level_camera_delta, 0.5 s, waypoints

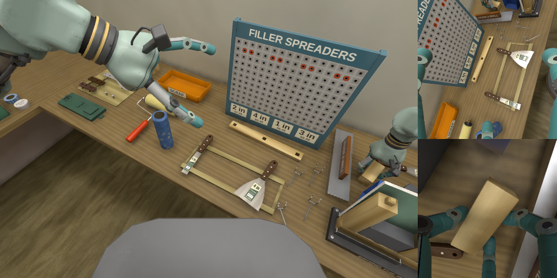R 594 655 372, 6 100 -7, -64 9 76, 43, tips 0 -35 147, 22 16 145, -21 16 145. L -39 249 321, 71 67 22, 20 10 -97, 142, tips 0 82 147, 71 -41 147, -71 -41 147. Base. Head 0 52. Camera 689, 0 79 62, 100 0 0

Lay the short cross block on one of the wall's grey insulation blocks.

R471354493500433502485t500511497i498495499m503494499 L500500500500500500500 B500500500
